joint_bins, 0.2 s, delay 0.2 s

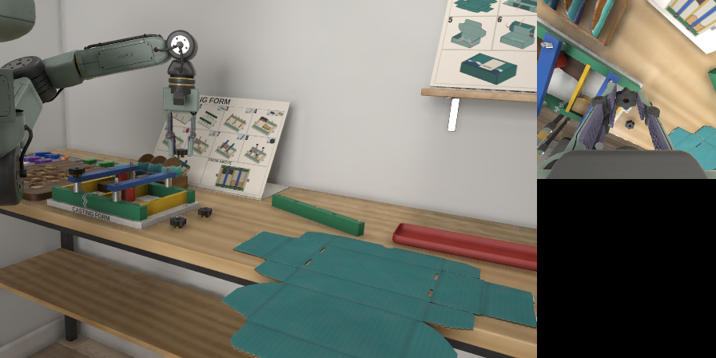R joints -48 112 70 100 -116 -104 -92, 673 -62 996, 0 0 -100, 53 -85 0, 31. Torso joints 576. Base. Camera -202 -747 1173, 87 44 -22, 46 -89 6

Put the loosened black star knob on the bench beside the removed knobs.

140 123 134 126 135 132 204 0 127 128 128 128
